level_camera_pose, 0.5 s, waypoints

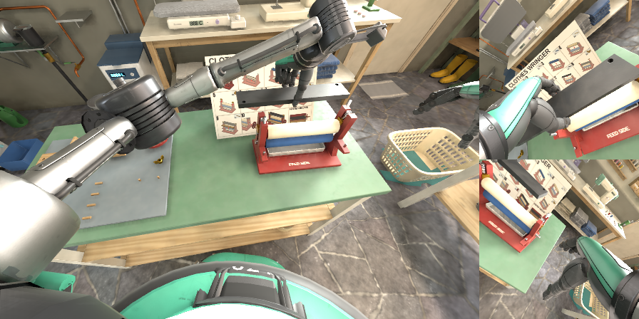R 479 293 303, -1 100 0, -26 0 97, 96, tips 15 -12 123, 21 106 124, 4 106 125, -13 107 122, -28 104 102. L 145 291 429, 1 100 0, 11 0 -99, 51, tips 15 -14 124, 23 -80 126, 6 -80 125, -10 -42 56, -22 -41 51. Base. Head 6 50. Camera 545, -1 82 57, 100 1 0
R620573326499600500474500597096t500500500i500500500m500500500r500500500l500500500 L536573357501600500511500401051t500500500i500500500m500500500r500500500l500500500 B500500500 E500500

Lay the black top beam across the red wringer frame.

L552578356501600500511500401037t502456485i498524495m500523493r500499499l500499500
